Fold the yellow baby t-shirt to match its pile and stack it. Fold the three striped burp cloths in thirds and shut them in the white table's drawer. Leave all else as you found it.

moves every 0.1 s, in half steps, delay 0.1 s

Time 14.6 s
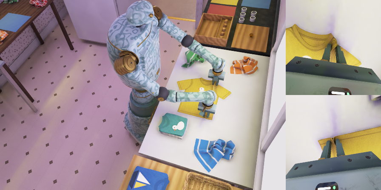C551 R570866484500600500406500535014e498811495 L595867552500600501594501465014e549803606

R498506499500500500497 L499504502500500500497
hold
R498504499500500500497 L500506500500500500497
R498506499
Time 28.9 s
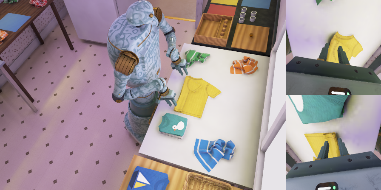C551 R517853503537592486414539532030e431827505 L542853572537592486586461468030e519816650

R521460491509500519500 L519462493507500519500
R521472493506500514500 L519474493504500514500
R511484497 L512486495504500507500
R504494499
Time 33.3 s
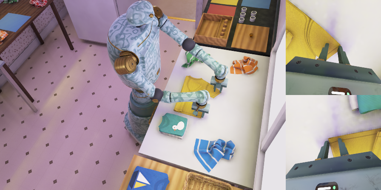C551 R560865485500600500406500535030e489818498 L597866535500600500594500466030e549794587

R500500500
L499500502500500500500
hold
hold
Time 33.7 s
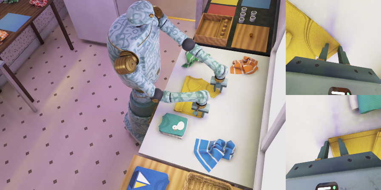C551 R560865485500600500406500535030e489818498 L597866535501600500594499466030e549795587

hold
hold
R499498502 L498498499
R499496502
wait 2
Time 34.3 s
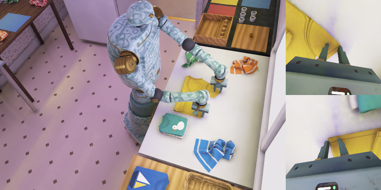C551 R560865485500600500406500535030e489818498 L597866534500600500594499466030e549795587

hold
R498500499 L500500500
R498502499 L500502500
R500504500 L500504500
R500506500 L498504499
R500504500 L498504499
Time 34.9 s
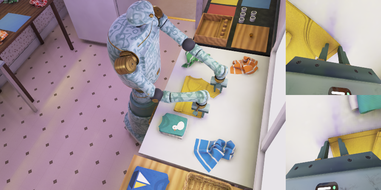C551 R560866485500600500406500535030e489818498 L597866534500600500594499466030e548795587

R500504500 L500504500
R500506500 L500504500
hold
R500504500
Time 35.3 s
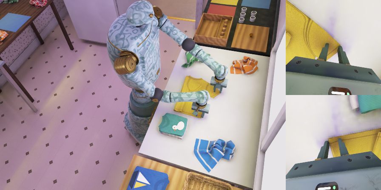C551 R560866485500600500406500535030e489818498 L597867534500600500594499466030e548794586

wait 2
R500504500500500500497 L500504500500500500497
hold
L500504500500500500497
R500504500500500500497
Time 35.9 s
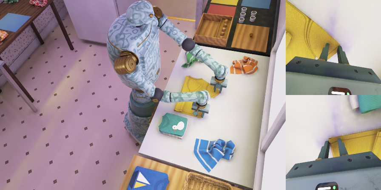C551 R560866485500600500406500535028e489818498 L597867534500600500594500466025e549794586

L500504500500500500497
R500504500499500498497
L500504500500500500497
R500504500500500500497
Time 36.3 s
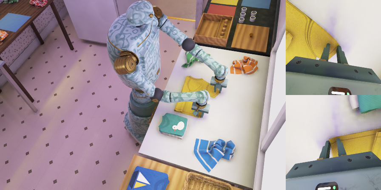C551 R560866485500600500406500535022e489818499 L597867534500600500594500466020e549794586

L500504500500500500497
R500504500500500500497
L500502500500500500497
R500504500500500500497 L500504500
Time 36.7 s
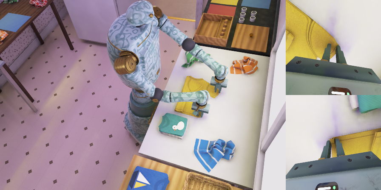C551 R560866485500600500406500535017e489818499 L597866534500600500594500466015e549794586

L500504500501500498497
R501504498500500500497
L500504500500500500497
R500504500499500498497
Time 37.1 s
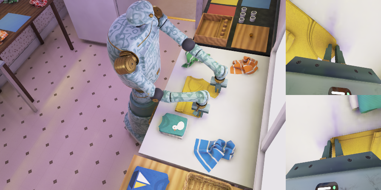C551 R560866485500600500406499535011e489818498 L597867534501600500594499465008e548794586

L498504499500500500497
R498506499500500500497
hold
R498504499
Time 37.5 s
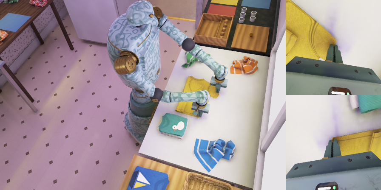C551 R560866485500600500406500535004e489818499 L597867534501600500594499465003e548794586

hold
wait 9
R498502499499500498500 L498496501498500499500
R498500499499500496500 L495486503497500497500
R498496499498500493500 L492474506497500495500
